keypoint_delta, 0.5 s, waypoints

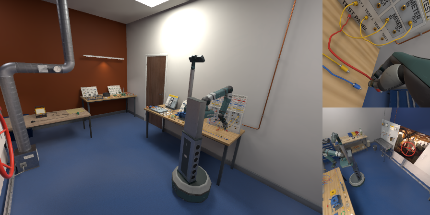R 941 781 1722, 11 97 -21, 85 2 52, 0, tips 15 38 125, 16 54 126, 6 44 66. Base. Camera 1711, 2 28 96, 100 -5 0

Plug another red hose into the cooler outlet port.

R485400576511500504506500510t501510497i502489497m500500502 B500500500
